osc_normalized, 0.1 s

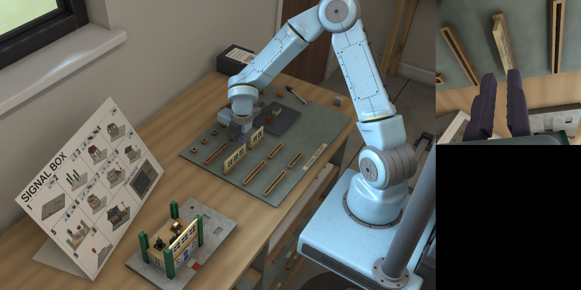R 484 44 105, 1 0 -100, -100 3 -1, 13. Base. Camera -74 943 1062, 43 -60 -68, -82 -58 0

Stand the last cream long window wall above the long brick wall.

[-0.002, -0.002, -0.003, 0.000, 0.000, 0.000, 0.64, 0.000, 0.000, 0.000]
